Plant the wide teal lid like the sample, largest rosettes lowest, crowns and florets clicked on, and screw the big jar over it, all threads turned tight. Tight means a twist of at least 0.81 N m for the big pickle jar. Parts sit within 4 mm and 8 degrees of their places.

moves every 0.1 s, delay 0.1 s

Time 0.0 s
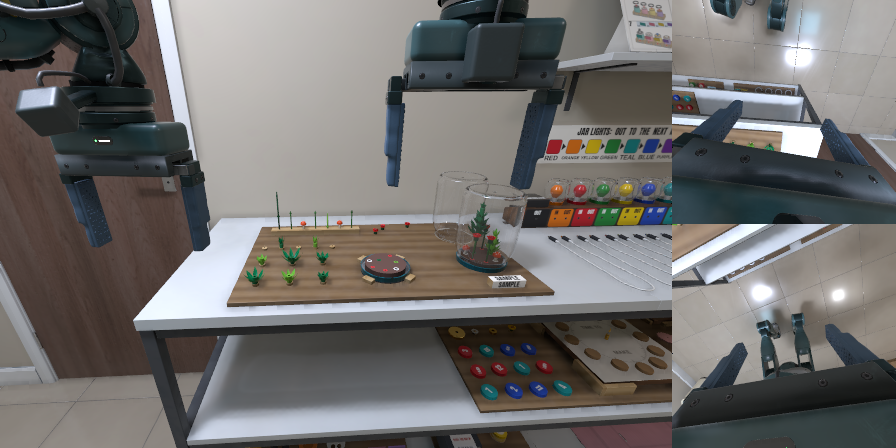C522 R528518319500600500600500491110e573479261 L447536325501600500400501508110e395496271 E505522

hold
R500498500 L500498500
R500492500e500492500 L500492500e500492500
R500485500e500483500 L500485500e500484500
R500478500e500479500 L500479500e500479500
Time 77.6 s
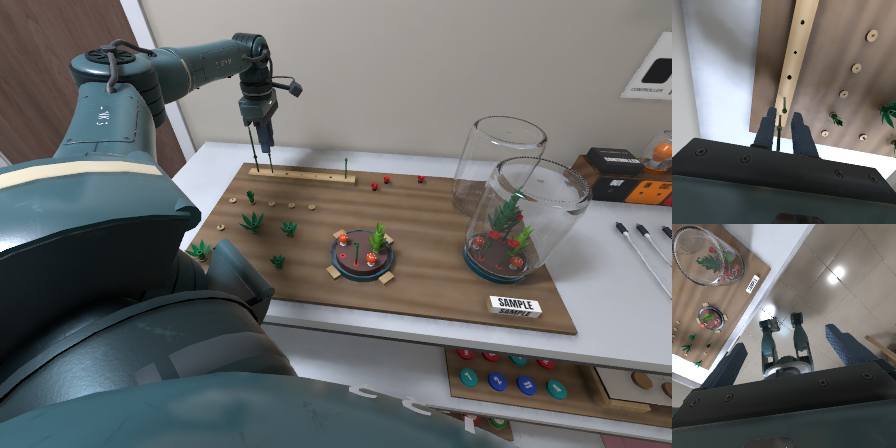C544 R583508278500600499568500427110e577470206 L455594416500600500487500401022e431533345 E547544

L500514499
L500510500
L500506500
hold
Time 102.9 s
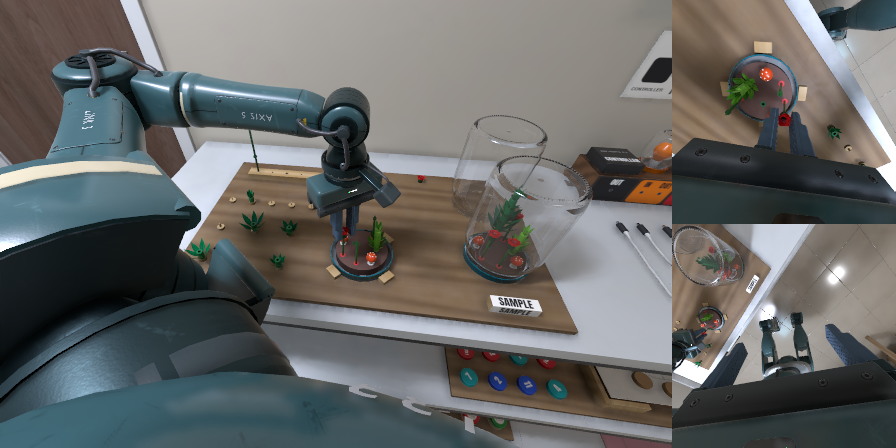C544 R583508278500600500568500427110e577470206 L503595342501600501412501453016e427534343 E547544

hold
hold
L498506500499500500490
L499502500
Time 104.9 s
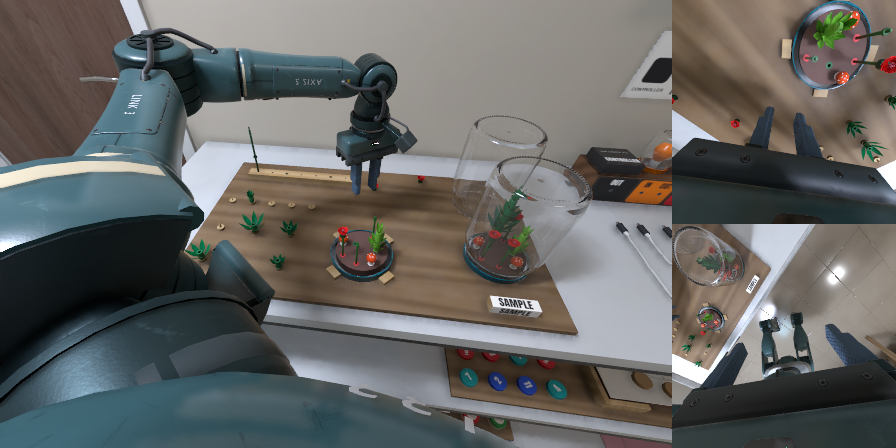C544 R583508278500600500568500427110e577470206 L515594376499600499412499453028e445530350 E547544

L516519545
L515522543e540507503
L513522537e539511501
L509518526
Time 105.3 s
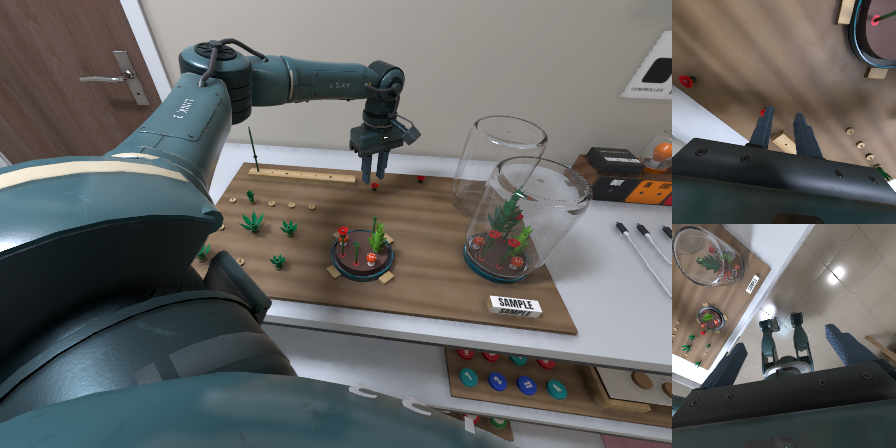C544 R583508278500600499568500427110e577470206 L522603395500600499412499453028e462534352 E547544

L505515514
L502508506
hold
hold
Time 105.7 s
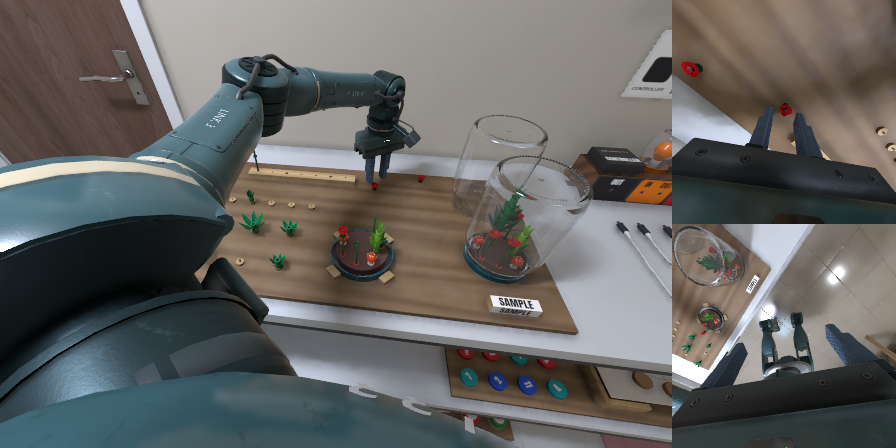C544 R583508278500600500568500427110e577470206 L524608403500600499412499453028e471538352 E547544

L500505499
L500509498
L499512498
L500511499
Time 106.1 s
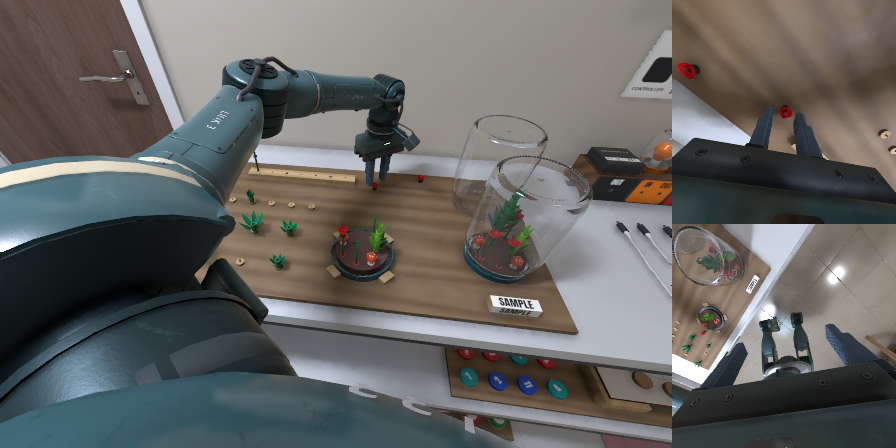C544 R583508278500600499568500427110e577470206 L524610402500600500412500453028e471538352 E547544

L500509500
L500505500
L500502500
hold
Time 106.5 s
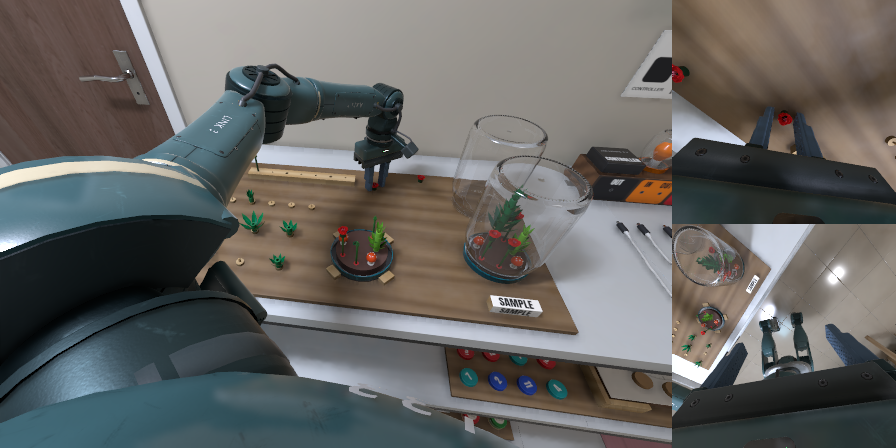C544 R583508278500600499568500427110e577470206 L524614402500600500412500453028e471540352 E547544

L500500500500500500496
hold
L500500500500500500496
hold
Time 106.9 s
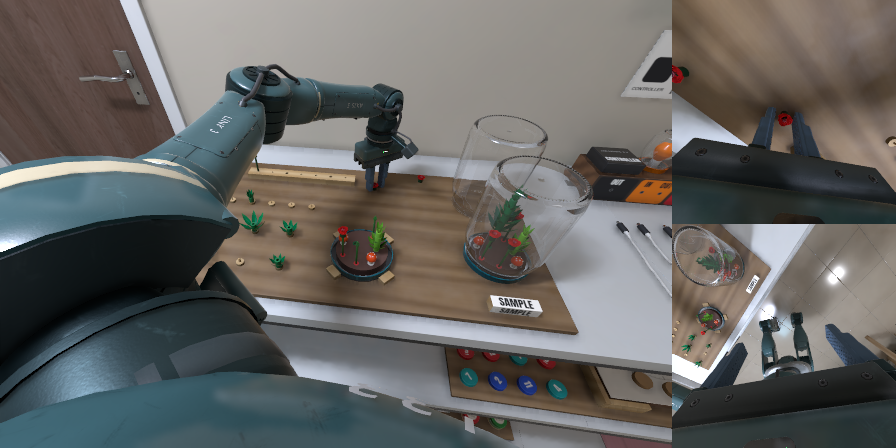C544 R583508278500600499568500427110e577470206 L524614402500600500412500453024e471540352 E547544

L500500500500500500496
hold
L500500500500500500496
hold
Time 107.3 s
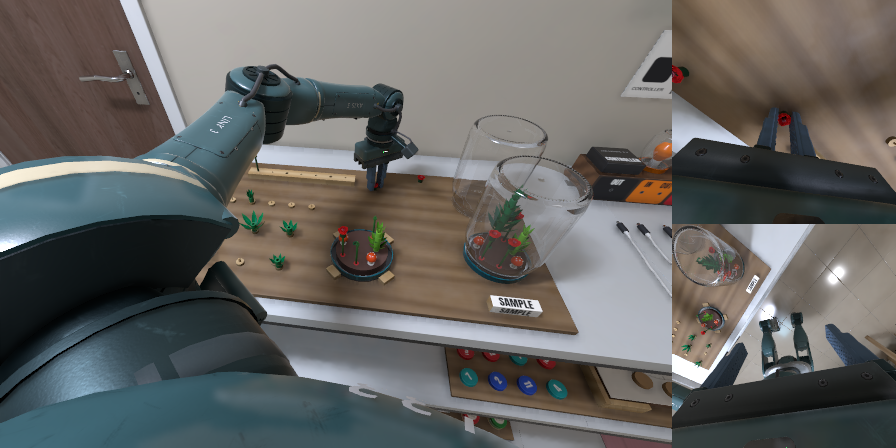C544 R583508278500600499568500427110e577470206 L524614402500600500412500453016e471540352 E547544

L500500500500500500496
hold
L500495500
L500487499
L499479491
L497474478
